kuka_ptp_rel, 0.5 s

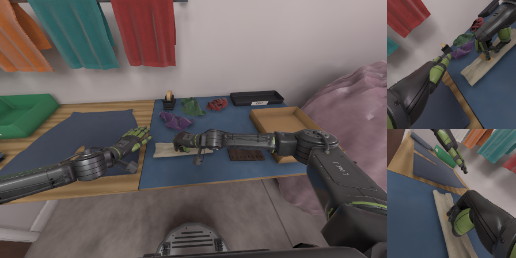R joints 70 31 -98 100 42 -20 33, 473 59 815, 17 34 -93, 44 82 37, 0, tips 21 44 81, 18 47 124, 6 44 74, -10 40 66, -22 39 60. L joints 68 72 -92 135 15 -52 75, 436 211 867, 29 -8 -95, -93 23 -30, 30, tips 56 -104 74, 26 -144 97, 4 -154 102, -18 -145 97, -40 -125 83. Torso joints 374. Base. Head -3 46. Camera 103 -3 1344, 69 -4 -72, -5 -100 0

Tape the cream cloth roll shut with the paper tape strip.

R: PTP_REL {A1 -0.46, A2 -0.30, A3 0.04, A4 -0.55, A5 -0.30, A6 0.23, A7 -0.08}
L: GRIP(29.1)
